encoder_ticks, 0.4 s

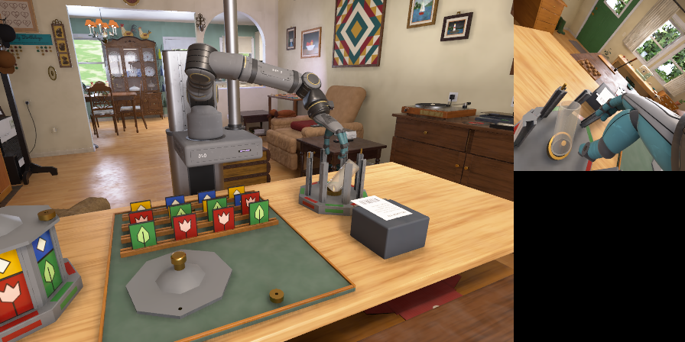R joints -160 -66 -100 106 -111 69 92, 490 273 152, 4 5 -100, 100 5 5, 52, tips 13 7 104, 18 71 105, 4 71 105. Torso joints 582. Base. Camera 1179 -257 381, -88 36 -32, 39 92 -2
226,1294,913,3252,791,2830,3097,52,13,7,104,18,71,105,4,71,105,582,0,0,2048

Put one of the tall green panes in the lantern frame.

437,1324,997,3348,839,2802,3003,21,13,22,105,18,55,105,4,56,105,582,0,0,2048
